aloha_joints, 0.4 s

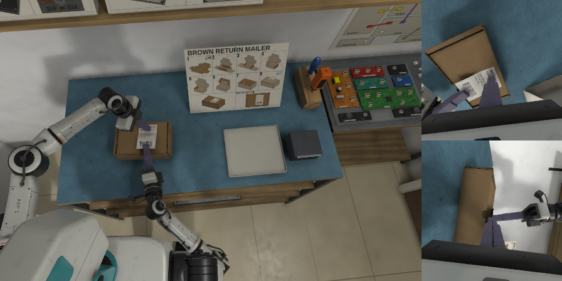R joints -3 11 -45 120 -49 -44 -37, 494 -22 91, 97 21 -13, 14 0 99, 0. L joints 96 5 -105 52 -66 72 -61, 582 -19 92, 0 -26 -97, 97 -23 6, 0. Torso joints 377. Base. Camera 122 -264 1141, 35 -2 -94, -3 -100 1
[1.669, 0.082, -1.826, 0.904, -1.147, 1.253, -1.060, 0.00, -0.054, 0.199, -0.780, 2.094, -0.855, -0.773, -0.643, 0.00, 0.377, 0.000, 0.000, 0.000]

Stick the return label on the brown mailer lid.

[1.653, 0.081, -1.830, 0.899, -1.153, 1.242, -1.067, 0.01, -0.051, 0.199, -0.780, 2.093, -0.852, -0.774, -0.645, 0.07, 0.377, 0.000, 0.000, 0.000]
